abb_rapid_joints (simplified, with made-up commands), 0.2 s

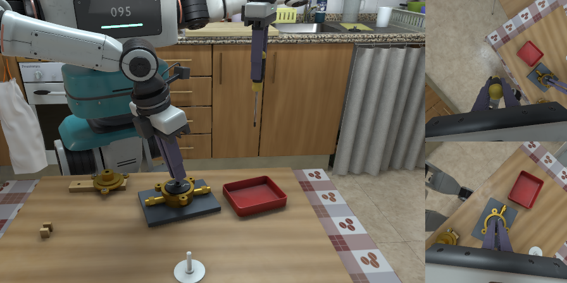R joints 100 21 -108 99 -76 61 -27, 425 6 95, -4 25 -97, 98 17 0, 7. L joints 115 69 -88 127 112 -104 101, 325 278 251, 0 0 -100, 64 -77 0, 28. Torso joints 312. Base. Camera 1007 -244 484, -77 45 -45, 50 87 0
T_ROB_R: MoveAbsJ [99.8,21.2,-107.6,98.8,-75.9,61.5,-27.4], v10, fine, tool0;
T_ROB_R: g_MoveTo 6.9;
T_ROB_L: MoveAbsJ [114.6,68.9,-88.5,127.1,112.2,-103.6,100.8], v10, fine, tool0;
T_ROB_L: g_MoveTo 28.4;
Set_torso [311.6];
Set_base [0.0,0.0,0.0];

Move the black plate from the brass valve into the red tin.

T_ROB_R: MoveAbsJ [101.1,19.1,-106.0,96.6,-74.2,63.2,-25.8], v150, fine, tool0;
T_ROB_R: g_MoveTo 7.0;
T_ROB_L: MoveAbsJ [114.6,69.0,-88.5,127.1,112.2,-103.6,100.7], v10, fine, tool0;
T_ROB_L: g_MoveTo 0.0;
Set_base [-0.2,0.0,0.0];
